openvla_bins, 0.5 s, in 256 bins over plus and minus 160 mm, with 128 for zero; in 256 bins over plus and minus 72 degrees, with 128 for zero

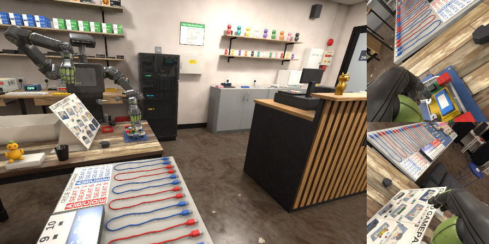R -715 -264 1105, -4 95 32, 41 31 -86, 96, tips 15 -12 123, 21 106 124, 4 106 125, -13 107 122, -28 104 102. L -354 18 1203, -5 94 33, -40 -32 86, 24, tips 15 -17 125, 15 -68 125, 6 -43 74, -10 -40 66, -21 -39 59. Base. Camera 1244, 4 -95 -32

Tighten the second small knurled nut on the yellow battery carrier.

128 128 128 128 128 128 255 128 128 128 128 128 128 128 128 128 128 128 128 128 128 128 129 128 131 128 125 126 26 128 120 128 128 129 128 128 128 129 129 128 128 128 127 128 128 128 128
